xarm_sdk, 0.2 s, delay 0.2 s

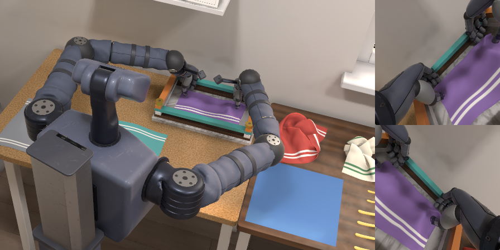R 718 -79 830, 3 0 -100, 88 47 3, 25, tips 15 27 124, 21 67 126, 4 67 126, -13 68 122, -28 69 109. L 669 101 830, 2 0 -100, -100 -4 -2, 25, tips 15 -27 124, 21 -66 125, 4 -67 125, -13 -67 121, -27 -69 109. Base. Camera -729 -630 2144, 65 33 -69, 52 -85 8
right.set_servo_cartesian([718.1, -78.9, 829.9, 178.6, 0.4, 117.8])
right.set_gripper_position(219)
right.move_thumb(15.2, 27.2, 124.4)
right.move_index(21.4, 66.5, 125.8)
right.move_middle(3.9, 67.3, 125.6)
right.move_ring(-12.9, 68.1, 122.1)
right.move_little(-27.5, 68.9, 109.2)
left.set_servo_cartesian([668.5, 101.1, 830.1, -179.1, 0.2, -87.9])
left.set_gripper_position(220)
left.move_thumb(15.4, -26.8, 124.0)
left.move_index(20.8, -66.4, 125.3)
left.move_middle(4.1, -66.9, 125.1)
left.move_ring(-12.6, -67.1, 121.2)
left.move_little(-27.3, -68.7, 109.4)
base.move(0.0, 0.0, 0.0)

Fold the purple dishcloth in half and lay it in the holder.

right.set_servo_cartesian([721.9, -78.2, 840.2, 178.6, 0.3, 118.1])
right.set_gripper_position(264)
right.move_thumb(15.2, 27.5, 124.4)
right.move_index(21.4, 66.4, 125.8)
right.move_middle(2.8, 77.0, 127.3)
right.move_ring(-12.9, 71.2, 122.1)
right.move_little(-28.2, 68.5, 109.7)
left.set_servo_cartesian([668.5, 102.4, 838.1, -179.2, 0.2, -87.9])
left.move_thumb(15.5, -26.5, 124.3)
left.move_index(20.9, -67.1, 125.1)
left.move_ring(-12.5, -66.4, 121.2)
left.move_little(-27.3, -68.9, 109.5)
